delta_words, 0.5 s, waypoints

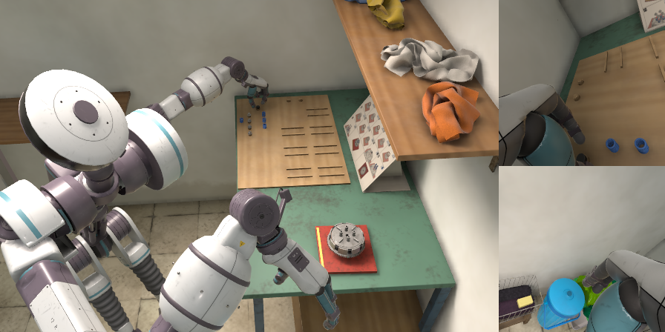R 84 893 507, 0 100 0, 75 0 -66, 119, tips 21 -14 152, 30 130 154, 6 130 155. L -11 1286 1764, -1 100 -1, -85 -2 -53, 16, tips 22 -33 154, 23 -83 155, 9 -54 93. Base. Camera 1351, -3 69 72, 100 4 0

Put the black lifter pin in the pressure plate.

R right 0t500500500 L left 12 down 4 away 34 tipaway 1 close 1i500500500m500500500 B500500500
